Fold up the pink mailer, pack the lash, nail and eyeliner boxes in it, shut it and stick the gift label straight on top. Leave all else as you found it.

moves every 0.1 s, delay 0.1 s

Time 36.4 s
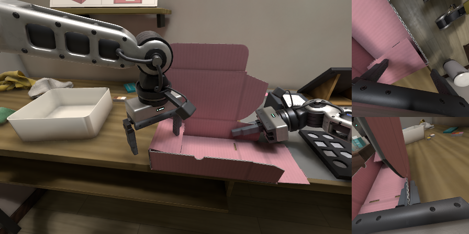C533 R544575348408537512514503599002e614548272 L489568329496599511415502447108e426499296 E503532

L498501506504516503500
L499501507504517502500
L501501508505517501500
L501501508505516501500e497499499
L502501509505516501500
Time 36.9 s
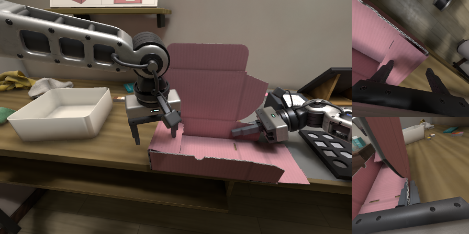C533 R544575348408537512514503599002e614548273 L488568333497598521403502477083e424500297 E503532

L502501509505517501500
L502501509505517500500
L502501509506517500500
L502501508506515501500
L501501505503509501500
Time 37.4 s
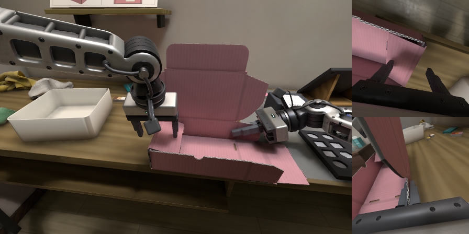C533 R544576348408537513515503599002e614548272 L489568337505595531400502510083e420501296 E503532

L501500503501503500500
L500501501
hold
L501501501500499500481
L507502502504499497500
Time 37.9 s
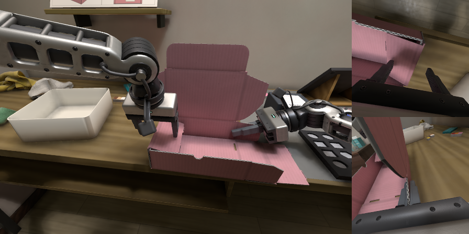C533 R544576348408538513515503599002e614548272 L489568338507594532401502515080e419502296 E503532

L510503503508499495500
L509502502506500495500
hold
hold
hold
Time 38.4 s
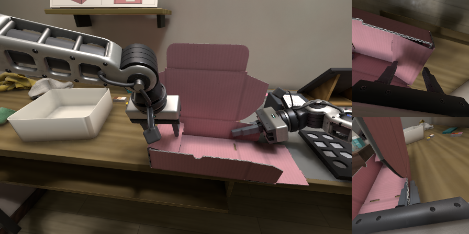C533 R544576349408537513515503599002e614548272 L493569339513591539401507515064e419502296 E503532

hold
L506502505504500499500
L510503509507499498492
L506509512509499503500
L501514515510500507492e518497505
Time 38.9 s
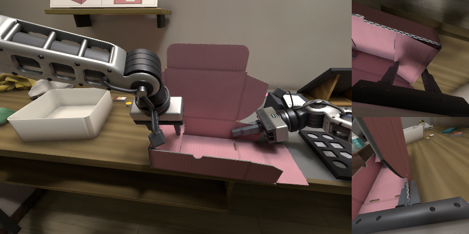C533 R545576349408538514516503599002e614548272 L495569341513588546401507514056e420502297 E503532

L499516516510500505500
L498517516510500502492
L496516513508500503500
L497514510506500505496
L495507507
